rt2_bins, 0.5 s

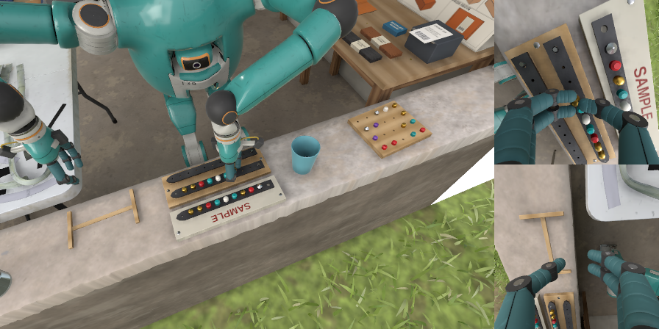R 381 -398 122, -1 1 -100, -100 0 1, 33, tips 0 -25 145, 12 24 146, -12 24 147. L 479 -15 42, 0 1 -100, 91 -41 0, 2, tips 0 11 129, 12 -8 130, -12 -8 131. Base. Camera 901 -101 679, -55 16 -82, 36 93 -5

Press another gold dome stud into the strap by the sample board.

0 128 128 128 128 128 128 189 128 128 128 128 128 128 128 128 128 128 128 117 128 128 128 255 128 128 128 128 128 128 128 128 128 128 128 128
